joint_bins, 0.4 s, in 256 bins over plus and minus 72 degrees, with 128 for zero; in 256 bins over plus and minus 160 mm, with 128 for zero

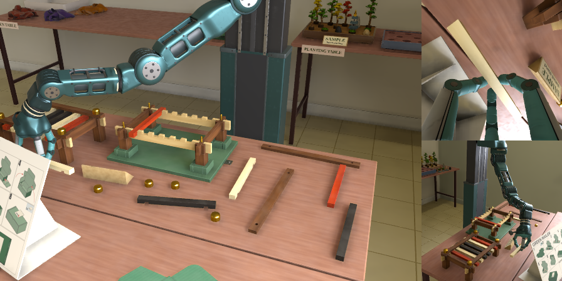R joints 43 53 42 -18 -59 -152, 512 -448 841, 0 0 -100, -39 92 0, 20, tips 0 -17 150, 20 11 153, -14 8 150. Torso joints 628. Base. Camera 1303 400 1466, -82 -33 -47, -37 93 0

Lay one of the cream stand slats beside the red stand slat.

128 128 128 128 128 128 10 128 128 128 128 128 128 128 128 128 152 128 128 128
